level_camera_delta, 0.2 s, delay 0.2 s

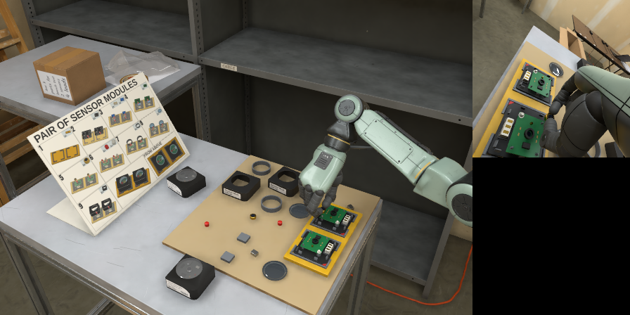R 187 771 844, -1 100 0, -70 -1 -71, 2, tips 22 40 129, 24 69 131, 8 54 76, -13 52 67. Base. Camera 829, -2 58 82, 100 3 0

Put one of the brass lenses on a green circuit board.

R530506510500483498498t501510495i502489494m500500500r500499501
